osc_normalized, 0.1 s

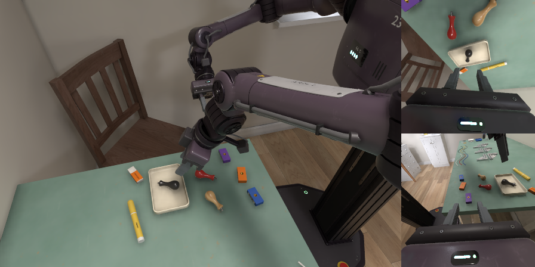R 439 -172 99, -11 88 -45, 99 12 -1, 43. L 564 43 130, 45 -16 -88, 33 95 0, 41. Camera 570 446 642, -9 -70 -71, -99 14 -1

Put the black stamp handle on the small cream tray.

[0.000, 0.000, 0.000, 0.000, 0.000, 0.000, 0.22, -0.001, 0.002, 0.006, 0.000, 0.000, 0.000, 0.25]
